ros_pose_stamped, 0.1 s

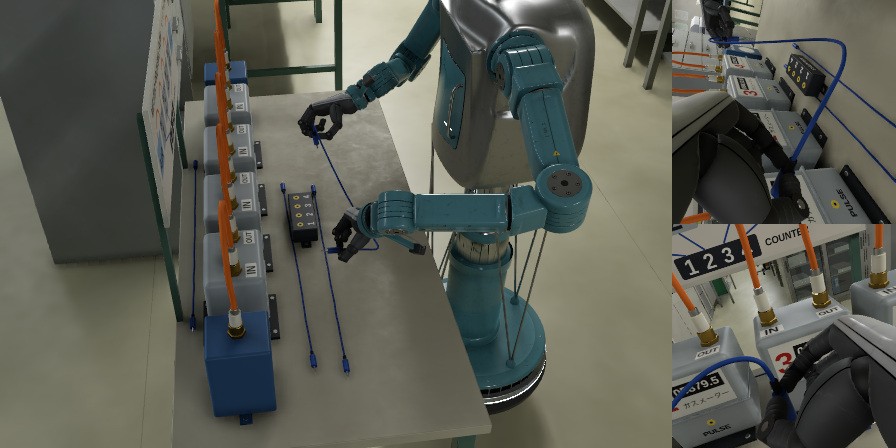R 446 -20 212, 42 72 -55, 86 -50 0, 2, tips 19 34 107, 19 57 107, 6 45 63. L 446 386 212, 54 -1 -84, 1 100 -1, 2, tips 18 -34 106, 18 -57 108, 7 -45 63. Base. Camera 590 1507 1204, -10 -77 -63, -99 13 -1
right_pose: {position: {x: 0.4464, y: -0.0198, z: 0.2124}, orientation: {x: -0.764, y: -0.437, z: -0.412, w: 0.238}}
right_gripper: {position: 0.0018}
right_thumb: {thumb_x: 0.0192, thumb_y: 0.0343, thumb_z: 0.1065}
right_index: {index_x: 0.0189, index_y: 0.0567, index_z: 0.1075}
right_middle: {middle_x: 0.0064, middle_y: 0.0454, middle_z: 0.0626}
left_pose: {position: {x: 0.4464, y: 0.3859, z: 0.2116}, orientation: {x: 0.001, y: 0.959, z: -0.005, w: 0.284}}
left_gripper: {position: 0.0019}
left_thumb: {thumb_x: 0.0178, thumb_y: -0.0341, thumb_z: 0.1063}
left_index: {index_x: 0.0184, index_y: -0.0568, index_z: 0.1077}
left_middle: {middle_x: 0.0066, middle_y: -0.0452, middle_z: 0.0629}
base: {forward: 0.0000, left: 0.0000, turn_left: 0.000}

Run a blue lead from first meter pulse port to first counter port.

right_pose: {position: {x: 0.4469, y: -0.0165, z: 0.2024}, orientation: {x: -0.763, y: -0.437, z: -0.412, w: 0.238}}
right_gripper: {position: 0.0000}
right_thumb: {thumb_x: 0.0202, thumb_y: 0.0424, thumb_z: 0.1025}
right_index: {index_x: 0.0196, index_y: 0.0490, index_z: 0.1036}
right_middle: {middle_x: 0.0064, middle_y: 0.0453, middle_z: 0.0627}
left_pose: {position: {x: 0.4537, y: 0.3838, z: 0.2052}, orientation: {x: 0.001, y: 0.959, z: -0.005, w: 0.284}}
left_gripper: {position: 0.0000}
left_thumb: {thumb_x: 0.0180, thumb_y: -0.0422, thumb_z: 0.1022}
left_index: {index_x: 0.0196, index_y: -0.0489, index_z: 0.1029}
